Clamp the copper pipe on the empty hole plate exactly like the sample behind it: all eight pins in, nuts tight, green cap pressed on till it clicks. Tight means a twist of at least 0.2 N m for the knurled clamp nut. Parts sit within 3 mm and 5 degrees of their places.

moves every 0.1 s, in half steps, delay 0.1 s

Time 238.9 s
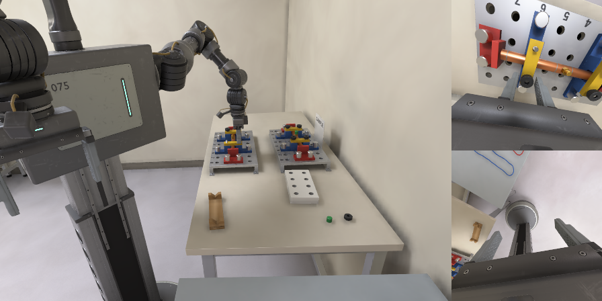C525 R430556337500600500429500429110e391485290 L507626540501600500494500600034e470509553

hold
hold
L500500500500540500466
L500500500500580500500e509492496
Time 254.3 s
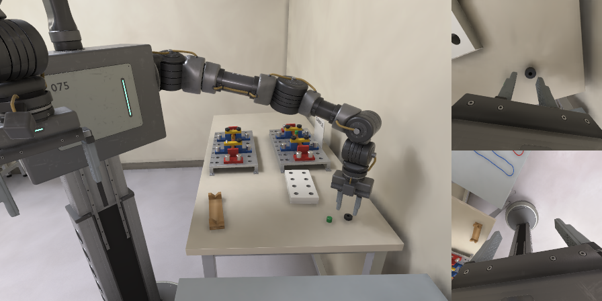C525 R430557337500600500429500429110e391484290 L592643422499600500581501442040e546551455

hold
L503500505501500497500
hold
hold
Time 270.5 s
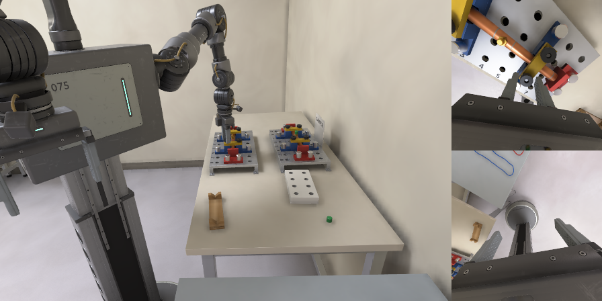C525 R430557337500600500429500429110e391484290 L492626540500600500539500408034e485494544

L500500500500378500500e481504508
L500500500501378502500
L500500500500376500500
L500498500500378500500
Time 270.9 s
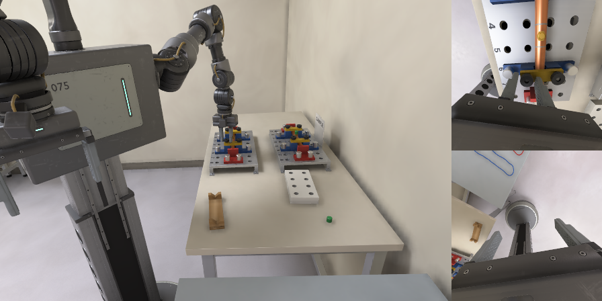C525 R430557337500600500429500429110e391485290 L492626540500600499595500470034e482494545

L499500498500376500500e475506509
L499500498501378502500
L500500500500378500500
L500498500500380500500
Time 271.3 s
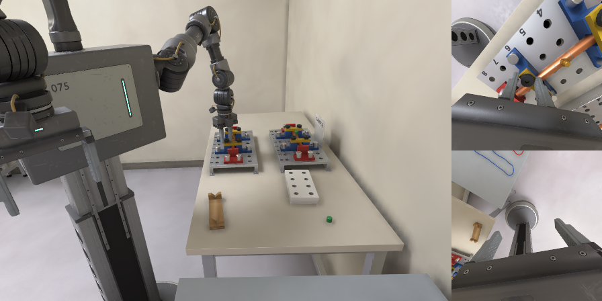C525 R430556337500600500429500429110e391485290 L492626540500600500578500563034e478496547

L500500500500380500500
L500500500500388500500
L500500500500406500500e483508507
L500500500500440500500
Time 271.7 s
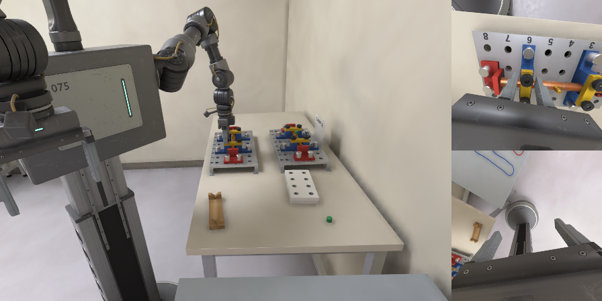C525 R430556337500600500429500429110e391485290 L492626540500600500508500600034e475496548

hold
L500500500500496500500
hold
hold
L500500500500540500466
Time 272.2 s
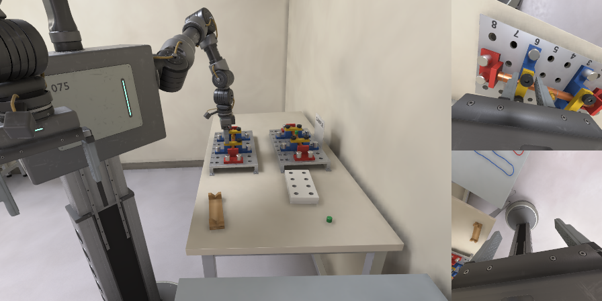C525 R430557337500600500429500429110e391485290 L493626540500600500490500600034e473497549

L498500501500580500500
L498500501500608500500
L499500498500618500500
L499500498500626500500
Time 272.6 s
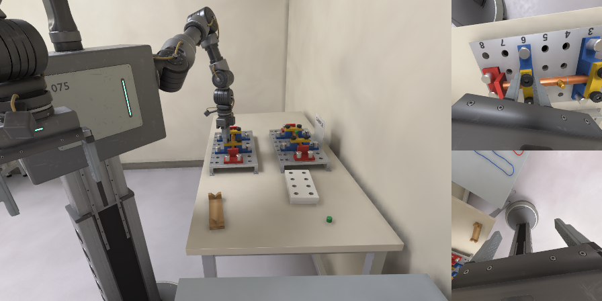C525 R430556337500600500429500429110e391485290 L492626540500600500535500594025e475496548

L499500498500626500500e516496495
L499500498500626500500
L499500498500628500500
L499500498500628500500
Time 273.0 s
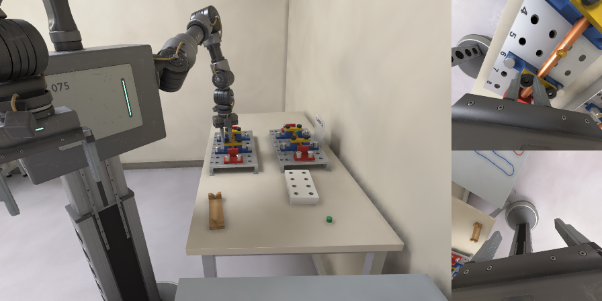C525 R430556337500600500429500429110e391485290 L493626540500600500598500521024e479495546

L499500498500628500500e517496493
L499500498500626500500
L499500498500626500500
L499500498500626500500e516498495
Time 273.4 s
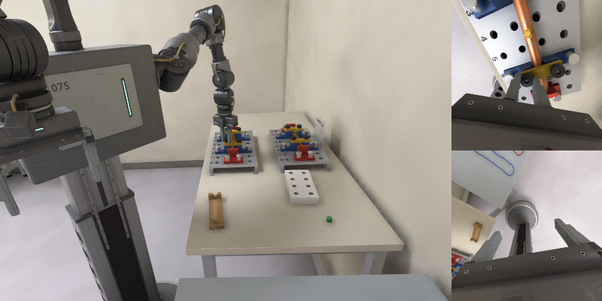C525 R430556337500600500429500429110e391485290 L493626540500600500584500445024e483494545

L499500498500628500500
L499500498500628500500
L499500498500626500500
L500500500500626500500e513498494
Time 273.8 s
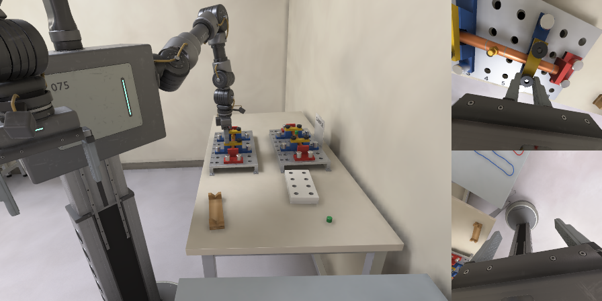C525 R430557337500600500429500429110e391484290 L493626540500600500510500400024e487494543

L500500500500628500500
L500500500500626500500
L500500500500626500500
L500500500500610500500e511500495
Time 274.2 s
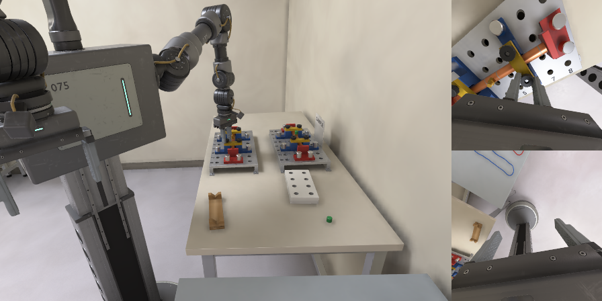C525 R430556337500600500429500429110e391484290 L493626540500600500422500438024e490494542

L500500500500586500514
L500500500500520500509
L500500500500456500500
L500500500500408500500
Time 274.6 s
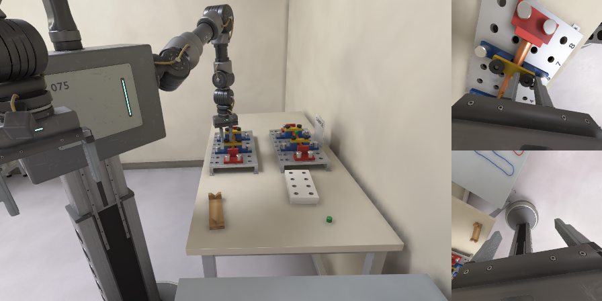C525 R430556337500600500429500429110e391484290 L493626540500600500404500472033e492493541

L498500501500386500500e479500509
L498498501500378500500
L497498499500374500500
L499498498500374500500
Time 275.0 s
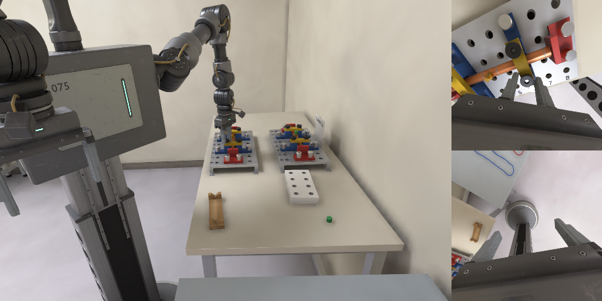C525 R430557337500600500429500429110e391485290 L492626540500600500452500412033e489494542

L501500497500376500500e482504509
L500500500500376500500
L500500500500376500500
L498500501500376500500
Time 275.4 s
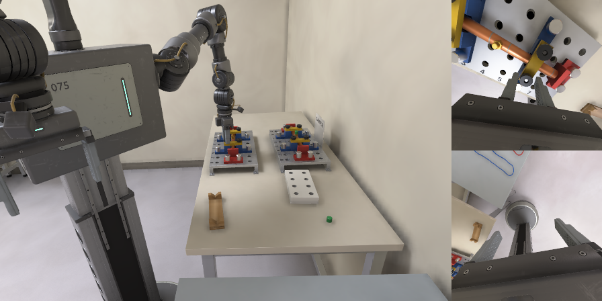C525 R430557337500600500429500429110e391484290 L492626540500600500538500407033e485494544

L500500500500374500500e481504508
L500500500501374502500
L500500500500376500500
L500500500500374500500e479504509
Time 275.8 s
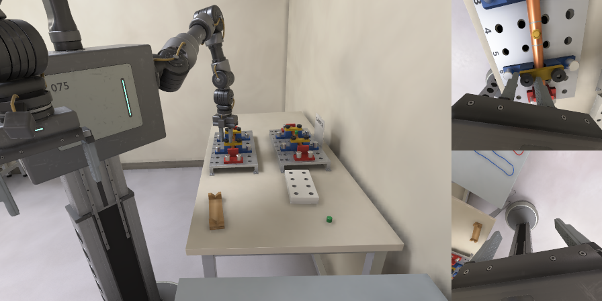C525 R430557337500600500429500429110e391485290 L492626540500600500595500470033e482495545

L500500500500374500500
L500500500500376500500
L500500500500376500500
L500498500500376500500e480506506
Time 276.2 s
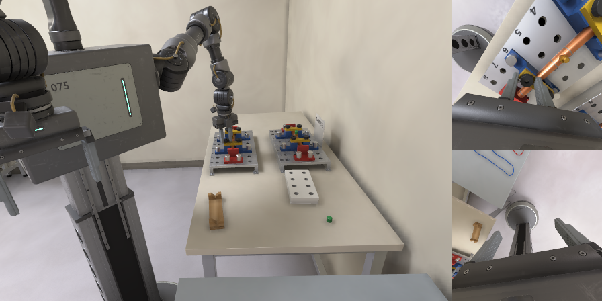C525 R430556337500600500429500429110e391484290 L492626540500600500584500555033e478496547

L500498500500376500500
L500500500500378500500
L500500500500374500500
L500500500500376500500e481508508
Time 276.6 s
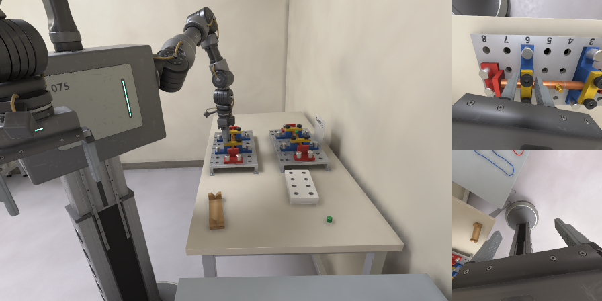C525 R430556337500600500429500429110e391485290 L492626540500600500512500599033e475497548

L500500500500376500500
L499500498500384500500
L499500498500404500500
L500500500499442498500
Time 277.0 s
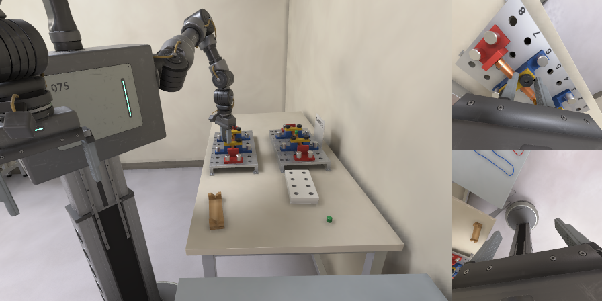C525 R430556337500600500429500429110e391485290 L492626540500600501434500575033e472498549

L500500500500476500500
hold
hold
hold
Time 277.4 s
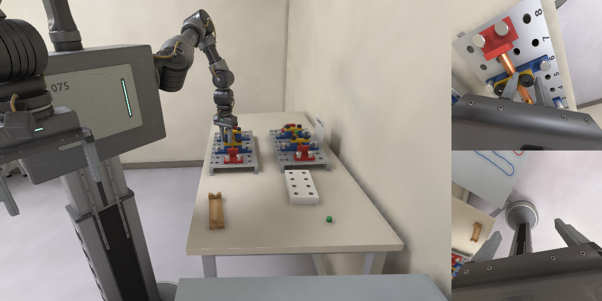C525 R430557337500600500429500429110e391485290 L493626540500600501421500562033e471499550

L500500500500538500483
L500500500500578500500
L498500501498606501500e508496497
L500500500498616501500
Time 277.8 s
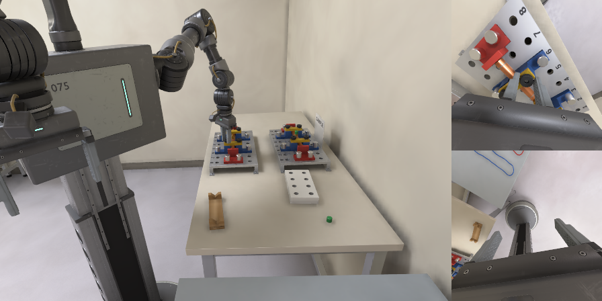C525 R430556337500600500429500429110e391485290 L492626540500600501447500585025e472498549

L500500500500620500500
L499500498500622500500
L499500498500622500500
L499500498500622500500
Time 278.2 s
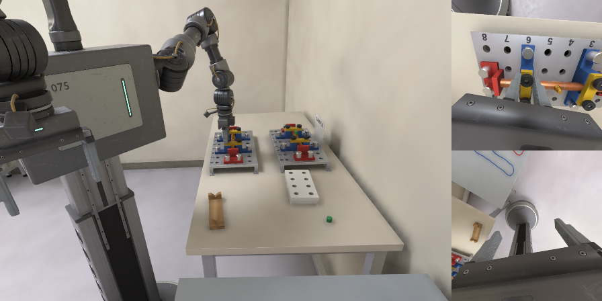C525 R430557337500600500429500429110e391485290 L492626540500600500530500595024e475497548

L499500498500620500500e514496496
L499500498500622500500
L499500498500622500500
L499500498500624500500
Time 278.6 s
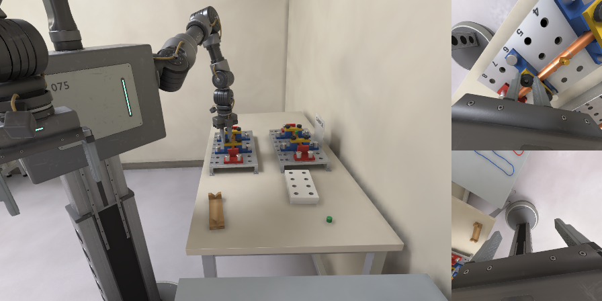C525 R430556337500600500429500429110e391484290 L492626540500600500592500540024e478496547

L499500498500622500500e513496494
L499500498500624500500
L499500498500622500500
L499500498500622500500
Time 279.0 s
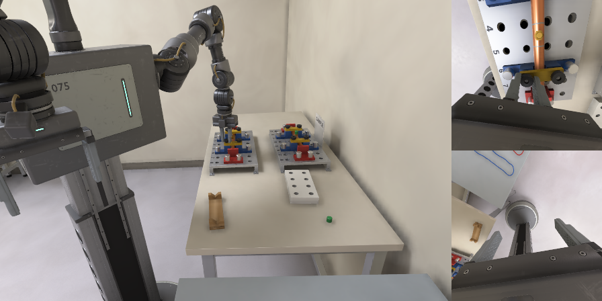C525 R430557337500600500429500429110e391485290 L493626540500600500594500465024e482495545

L499500498500622500500
L499500498500620500500e516498495
L499500498500606500500
L499500498500592500500
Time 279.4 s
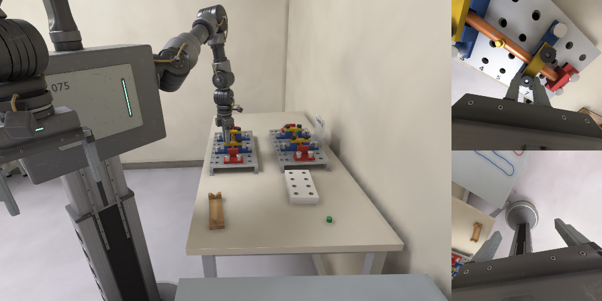C525 R430556337500600500429500429110e391485290 L493627540500600500526500403024e486494544

L498500501500580500500
L498500501500572500500e505500497
L500500500500568500500
L499500498500568500500
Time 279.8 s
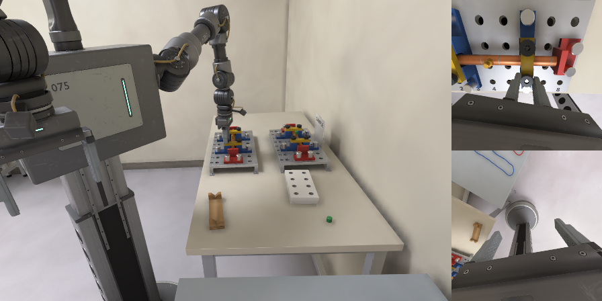C525 R430557337500600500429500429110e391485290 L493627540500600500471500404024e488494543

L499500498500568500500
L500500500500570500500
L500500500500570500500e506500498
L500498500500570500500
